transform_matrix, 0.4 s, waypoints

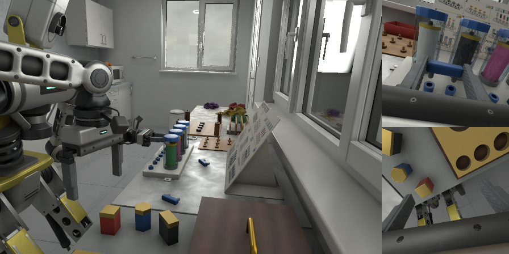R 361 -239 181, 0 0 -100, -30 -95 0, 110. L 336 441 76, 100 -1 1, -1 -100 1, 57. Base. Camera 616 -694 420, -14 96 -24, 99 15 3
right matrix: 0.955 -0.297 -0.002 0.361 -0.297 -0.955 0.002 -0.239 -0.003 -0.001 -1.000 0.181; gripper: 0.110
left matrix: -0.009 -0.007 1.000 0.336 0.006 -1.000 -0.007 0.441 1.000 0.006 0.009 0.076; gripper: 0.057
base: 0.000 0.000 0.000

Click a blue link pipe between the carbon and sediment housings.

left matrix: 0.000 -0.005 1.000 0.337 0.006 -1.000 -0.005 0.440 1.000 0.006 0.000 0.055; gripper: 0.047
base: 0.000 0.000 0.001
